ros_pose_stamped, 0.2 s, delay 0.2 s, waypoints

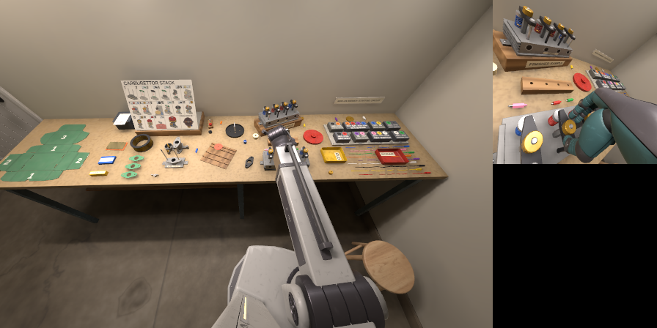R 648 204 976, -1 0 -100, 89 -46 -1, 31, tips 13 24 122, 23 70 123, 7 70 123, -8 28 69, -18 31 61. Base. Camera 22 196 1678, 54 19 -82, 34 -94 0
pose: {position: {x: 0.6476, y: 0.2041, z: 0.9761}, orientation: {x: -0.853, y: -0.522, z: 0.002, w: 0.003}}
gripper: {position: 0.0306}
thumb: {thumb_x: 0.0134, thumb_y: 0.0242, thumb_z: 0.1216}
index: {index_x: 0.0233, index_y: 0.0697, index_z: 0.1232}
middle: {middle_x: 0.0068, middle_y: 0.0699, middle_z: 0.1234}
ring: {ring_x: -0.0078, ring_y: 0.0283, ring_z: 0.0687}
little: {little_x: -0.0176, little_y: 0.0314, little_z: 0.0607}
base: {forward: 0.0000, left: 0.0000, turn_left: 0.000}

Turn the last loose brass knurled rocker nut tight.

pose: {position: {x: 0.6475, y: 0.2047, z: 0.9762}, orientation: {x: -0.854, y: -0.521, z: 0.001, w: 0.002}}
gripper: {position: 0.0287}
thumb: {thumb_x: 0.0147, thumb_y: 0.0258, thumb_z: 0.1216}
index: {index_x: 0.0239, index_y: 0.0696, index_z: 0.1224}
middle: {middle_x: 0.0063, middle_y: 0.0695, middle_z: 0.1226}
ring: {ring_x: -0.0084, ring_y: 0.0304, ring_z: 0.0764}
little: {little_x: -0.0177, little_y: 0.0323, little_z: 0.0698}
